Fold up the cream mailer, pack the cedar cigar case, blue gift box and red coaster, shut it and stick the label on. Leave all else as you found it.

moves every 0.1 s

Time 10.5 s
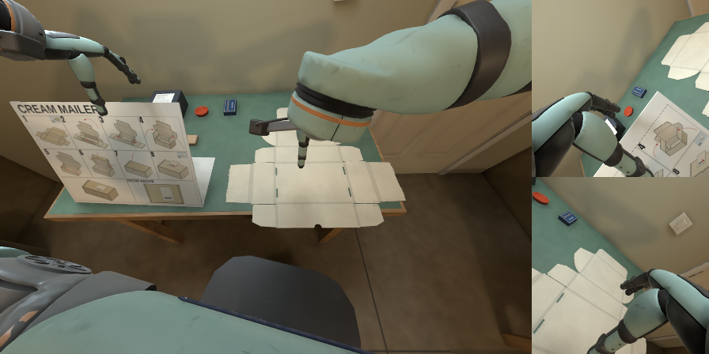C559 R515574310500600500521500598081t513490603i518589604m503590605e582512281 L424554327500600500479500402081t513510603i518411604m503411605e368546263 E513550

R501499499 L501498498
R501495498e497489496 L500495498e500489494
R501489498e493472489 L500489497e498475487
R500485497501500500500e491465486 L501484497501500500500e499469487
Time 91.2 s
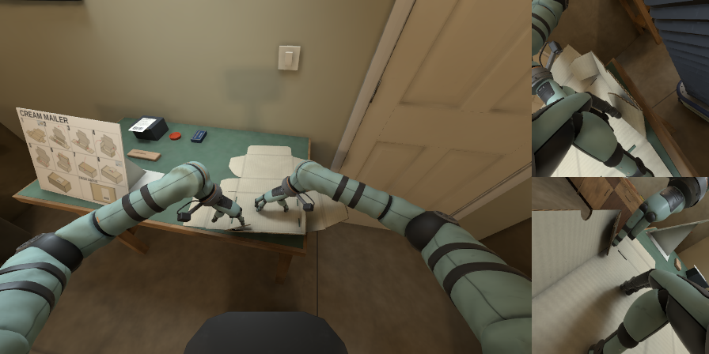C548 R503639332497600501400497504081t514491602i518588605m503590605e585592290 L470631316486599501401486503057t513511603i513420606m505464562e394593277 E500540

Li500499499
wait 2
Li500499500
Rt497504500
Lt500499500i500500501
Rt496504500 L498493499t500493501i500503497
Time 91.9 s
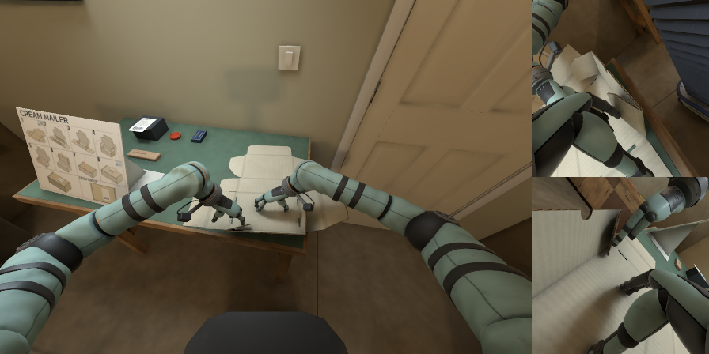C548 R503639332497600501400497504081t514491602i518588605m503590605e585592290 L470631316486599501401486503056t513511603i513420606m505464562e394593277 E500540

L495484497499500500500t500490499i500510486
L489472498499500499500t500488495i500509486
Rm501497502 L482462502499500497500t499486488i500503491
L478463509500501495500t500489489i500500498
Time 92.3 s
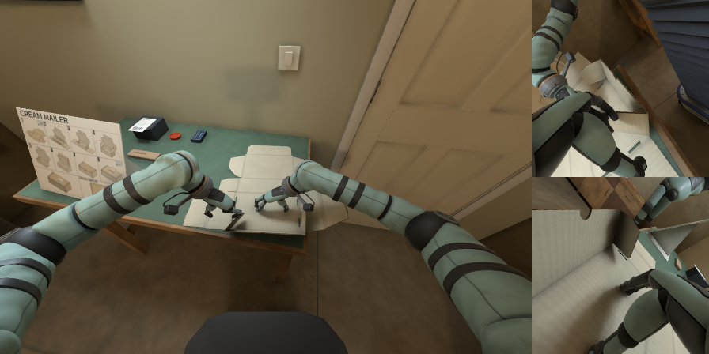C548 R503639332497600501400497504081t513491602i518588605m503590605e585592290 L466622316487599500401487503038t513498601i513431593m505464562e389585277 E500540

L477470519501501493500t500494500i501506498m500500499
Rm502497502 L481487530502501491500t500503500i500501498m500499500
L488506539504501490500t500499498i500501500m500499500e510516501
L493517545506501490500t500491494i501506498m500500498e519524504
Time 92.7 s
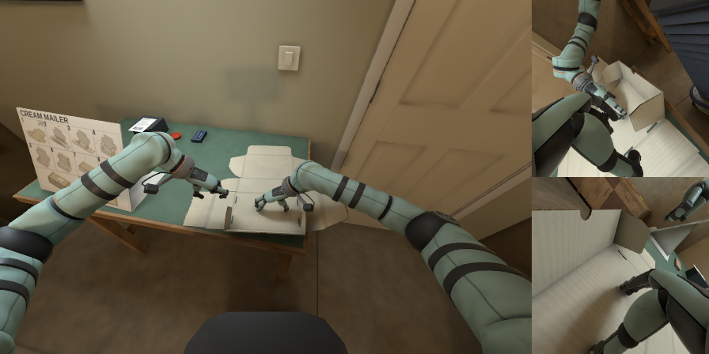C548 R503639332497600501400497504081t513491602i518588605m503590605e585592290 L457614328501600504400501505031t513492595i513433591m505463562e388585277 E500540

Rt496504501 L495521548507501489500t500501498i500499500m500501500
L496522548508500489500t500502499
L497524547508500490500t500503499i499495501m500500501
Rm502497501 L498528542507500492500
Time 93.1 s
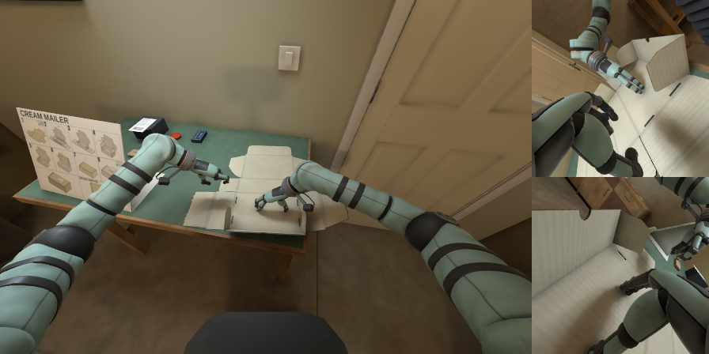C548 R503639332497600501400497504081t513490602i518588605m503589605e585592290 L456623350519597514402518507030t513490592i513432591m505464562e400593281 E500540

L500532534506500494500
L502531522504500496500
Rt496504500 L503525511
L502515504
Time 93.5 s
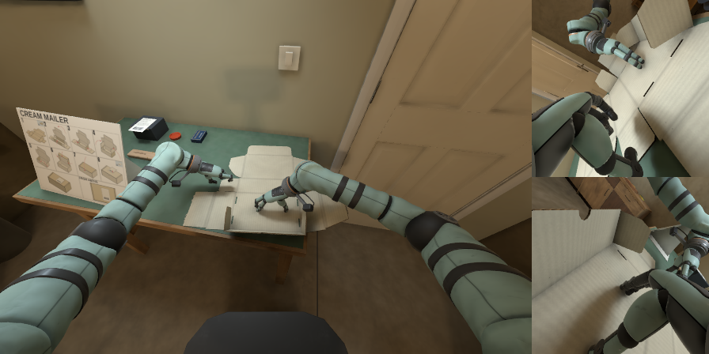C548 R503639332497600501400497505081t513491602i518588605m504590605e585592290 L456636360526595518403525509030t513490591i513432592m505463562e411595286 E500540

L501506501
hold
hold
Rt495504500
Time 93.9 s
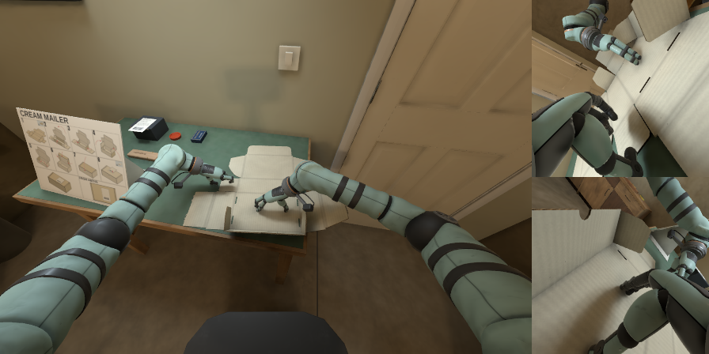C548 R503639332497600501400497504081t513491602i518588605m503590605e585592290 L457638361525595519403524508030t513490591i513432592m505463562e412596286 E500540

hold
Rm502497502
hold
hold
hold
hold
hold
hold
hold
hold
hold
Rm502496502
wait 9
Rm501496502
hold
hold
hold
hold
hold
hold
Rm502496501
hold
hold
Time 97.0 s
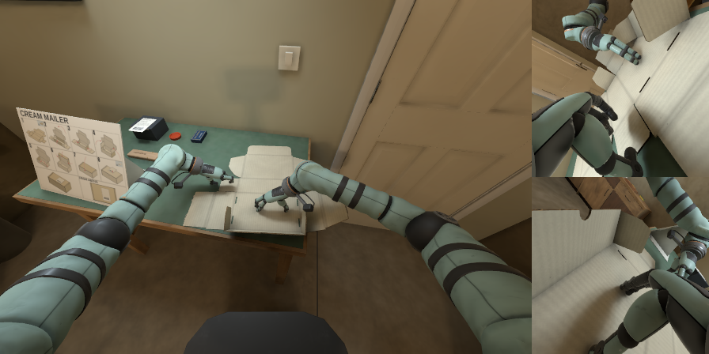C548 R503639332497600501400497504081t513491602i518588605m503590605e585592290 L457638361525595519403524508030t513490591i513432592m505463562e412596286 E500540

Rt495505501 L500503500
L500509501
Rm502496502 L500509501
Rm502496502 L501505501
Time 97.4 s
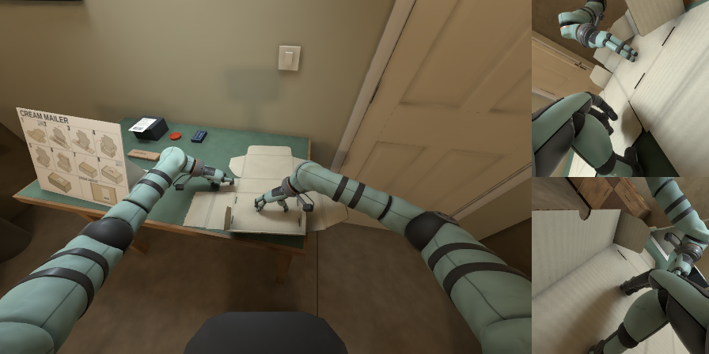C548 R503639332497600501400497505081t513490602i518588605m503589605e585592290 L457641361525595519403524508030t513490591i513432592m505463562e413596287 E500540

L504502500
L508502500
Rt495504500 L507502500
L504502500500501500500
